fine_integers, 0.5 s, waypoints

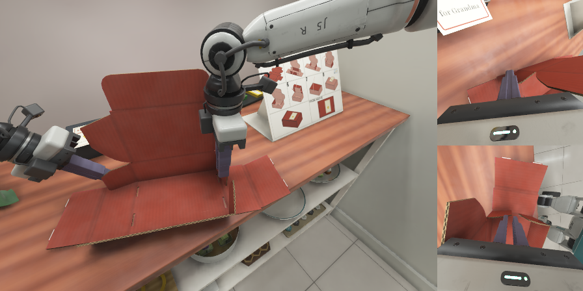R 432 -114 76, 3 -1 -100, -100 7 -3, 14. L 517 155 33, 12 -58 -81, -11 -82 57, 0. Base. Camera 150 -23 394, 74 -21 -64, -28 -96 0
43152,-11378,7606,-21292,22828,-456,1421,51728,15515,3316,25232,-925,1931,0,0,0,0

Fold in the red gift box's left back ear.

42841,-11426,6185,-21454,22957,-58,1353,46290,9276,3816,25371,-896,2403,0,3,-2,-4
